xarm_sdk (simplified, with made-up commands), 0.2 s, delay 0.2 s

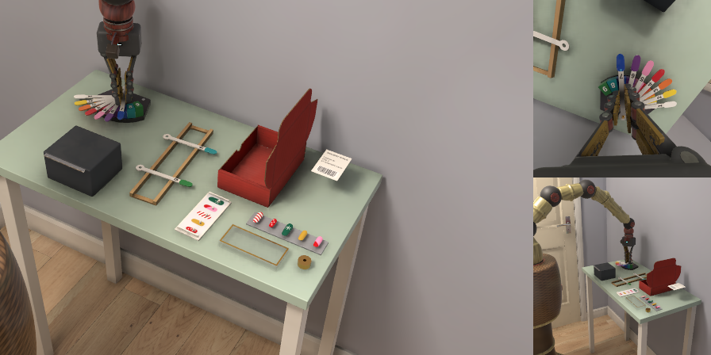R 730 212 60, 0 0 -100, -59 81 0, 8. Camera -262 -800 1043, 65 39 -66, 57 -82 8
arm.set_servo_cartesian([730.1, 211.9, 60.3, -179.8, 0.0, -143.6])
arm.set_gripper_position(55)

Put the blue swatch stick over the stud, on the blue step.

arm.set_servo_cartesian([729.5, 211.7, 57.3, -179.8, 0.1, -143.6])
arm.set_gripper_position(0)
